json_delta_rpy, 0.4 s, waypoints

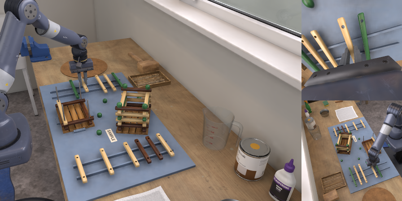R 473 279 66, 0 1 -100, -100 0 0, 15. Base. Camera 237 -1071 794, 36 77 -53, 91 -41 2

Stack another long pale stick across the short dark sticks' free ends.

{"arm": {"position": {"x": -6.7, "y": -47.8, "z": 80.2}, "grip": 0.00}, "base": {"forward": 0.0, "left": 0.2, "turn_left": 0.0}}
